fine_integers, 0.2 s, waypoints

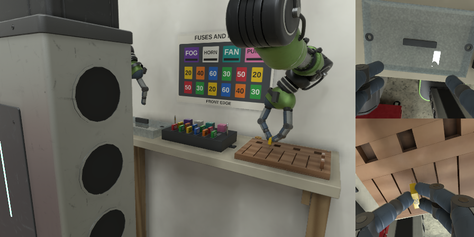R 443 -223 914, -23 5 -97, -20 -98 0, 2, tips 0 -9 144, 12 9 147, -12 11 147. L 405 311 986, 4 1 -100, -1 -100 -1, 80, tips 0 49 145, 12 -48 147, -12 -48 147. Base. Camera -296 -344 1118, 83 52 -22, 54 -84 1
44337,-22328,91377,-30774,3148,3623,193,0,-915,14384,1151,880,14668,-1151,1098,14684,40513,31132,98623,-31284,210,-618,8026,0,4950,14548,1152,-4786,14685,-1151,-4786,14685,0,0,0

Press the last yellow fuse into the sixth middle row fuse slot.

44178,-20881,94355,-31243,1120,2062,0,0,1996,12559,1152,-1835,13165,-1151,-1677,13198,40494,31147,98615,-31285,210,-633,8059,0,4917,14614,1151,-4825,14701,-1151,-4826,14701,-3,-1,2
